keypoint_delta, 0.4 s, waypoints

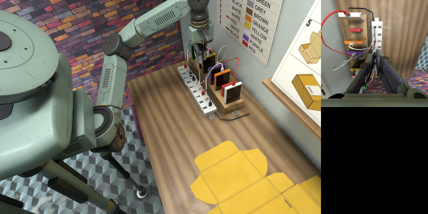R 65 531 698, -1 100 1, -96 -1 -29, 8. Base. Camera 798, -16 75 64, 98 20 0

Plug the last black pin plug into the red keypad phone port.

R601483466496500504505500507 B500500500
